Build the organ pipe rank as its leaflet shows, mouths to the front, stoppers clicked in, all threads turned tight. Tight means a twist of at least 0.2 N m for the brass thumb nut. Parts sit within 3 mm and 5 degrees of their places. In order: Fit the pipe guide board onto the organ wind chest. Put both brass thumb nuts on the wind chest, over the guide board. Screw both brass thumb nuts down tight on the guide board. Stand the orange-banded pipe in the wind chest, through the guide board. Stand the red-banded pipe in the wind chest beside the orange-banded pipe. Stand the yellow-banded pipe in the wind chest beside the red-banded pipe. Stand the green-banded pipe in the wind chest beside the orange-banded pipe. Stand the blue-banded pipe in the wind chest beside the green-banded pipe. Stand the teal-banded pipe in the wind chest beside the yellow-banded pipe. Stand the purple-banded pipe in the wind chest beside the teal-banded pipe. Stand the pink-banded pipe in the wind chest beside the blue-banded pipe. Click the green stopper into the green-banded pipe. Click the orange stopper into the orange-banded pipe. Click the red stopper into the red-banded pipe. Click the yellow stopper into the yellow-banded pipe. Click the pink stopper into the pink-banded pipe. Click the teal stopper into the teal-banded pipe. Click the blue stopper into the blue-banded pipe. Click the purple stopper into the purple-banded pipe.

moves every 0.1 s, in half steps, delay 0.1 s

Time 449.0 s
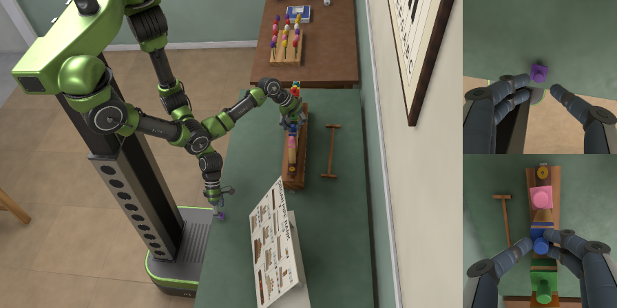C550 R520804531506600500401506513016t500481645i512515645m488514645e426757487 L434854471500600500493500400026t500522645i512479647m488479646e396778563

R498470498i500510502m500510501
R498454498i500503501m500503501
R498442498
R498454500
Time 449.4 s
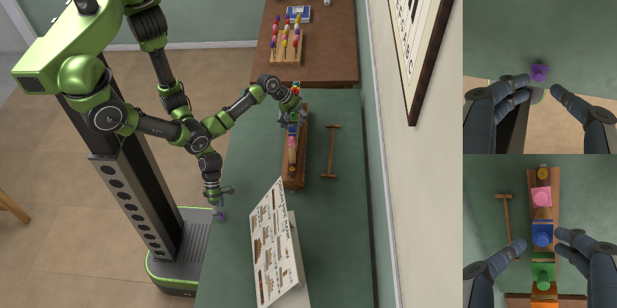C550 R519798531506600500401506513035t500474645i512526647m488526646e426757487 L433854471500600500493500400026t500522645i512479647m488479646e396777563

R498472500
hold
hold
hold
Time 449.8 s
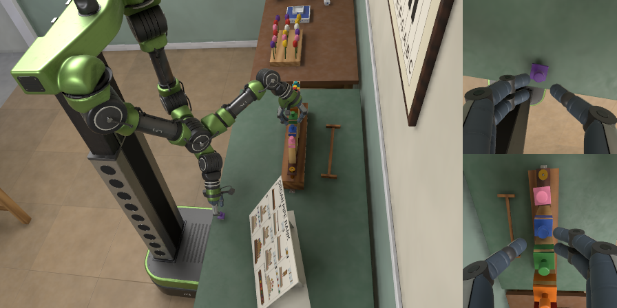C550 R519794531506600500401506513034t500474645i512525647m488525647e427756487 L433854471500600500493500400026t500522645i512479647m488479646e396777563

R498488498 L500514498500510500500
R498478498 L500528498500520500500
R498478498 L500542500500520500500
L500546500
L498542500
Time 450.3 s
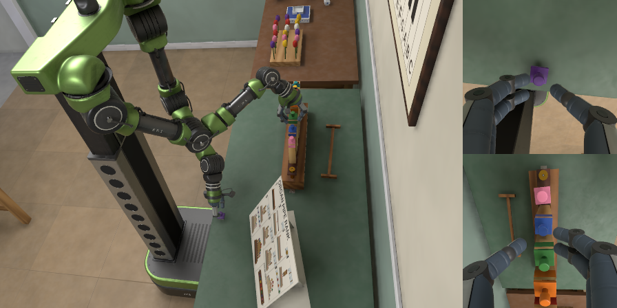C550 R520791531506600500401506513034t500474645i512525647m488525647e427756487 L434858471500600500485500401026t500522645i512479647m488479646e397777561

L498534500t500496500i500504500m500504500
L498522498i500505500
L498514498t500495500i500505500m500505500
L498508498t500496500i500505500m500505500
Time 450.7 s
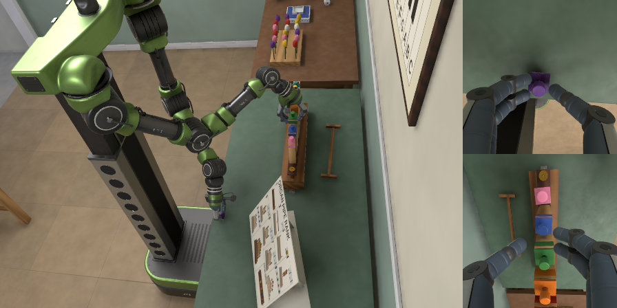C550 R519791531506600500401506513034t500474645i512525647m488525647e427756487 L434864471499600500483500401021t500519645i512482647m488481646e398777559

Lt500496500i500505500m500505500
Lt500499500i500502500m500501500
Lt500495499i500505499m500503499
Lt500491496i500507497m500506497
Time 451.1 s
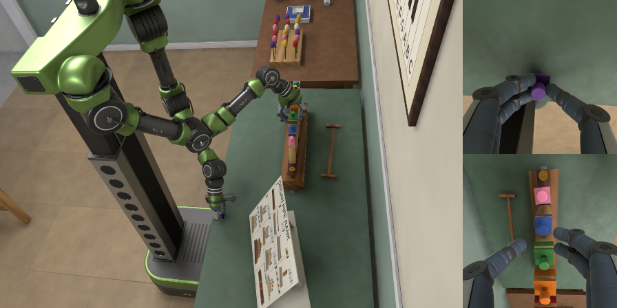C550 R519791531506600500401506513034t500474645i512525647m488525647e427756487 L434865471500600500483500401012t500516645i512486647m488486646e398777558

Lt500490496i500508497m500507498
L498494500t500493497i500507497m500505498
L498486500m500506499
L500474500m500506498
